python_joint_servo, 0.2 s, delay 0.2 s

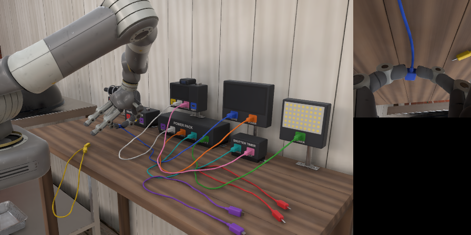R joints 49 59 78 114 -65 62 -142, 535 160 58, -4 36 -93, -99 10 8, 14, tips 0 -21 158, 30 126 156, 0 17 160, -30 126 155. Torso joints 721. Base. Camera -116 -783 392, 70 67 -25, 69 -72 0
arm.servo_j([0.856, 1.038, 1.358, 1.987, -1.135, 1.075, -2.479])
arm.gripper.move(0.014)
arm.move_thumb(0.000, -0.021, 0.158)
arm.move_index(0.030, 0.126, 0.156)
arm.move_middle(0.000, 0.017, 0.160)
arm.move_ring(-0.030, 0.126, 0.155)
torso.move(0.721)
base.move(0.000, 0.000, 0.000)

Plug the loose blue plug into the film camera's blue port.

arm.servo_j([0.947, 0.849, 1.372, 2.147, -1.129, 0.810, -1.777])
arm.gripper.move(0.000)
arm.move_thumb(0.000, -0.008, 0.151)
arm.move_index(0.030, 0.127, 0.155)
arm.move_middle(0.000, -0.002, 0.149)
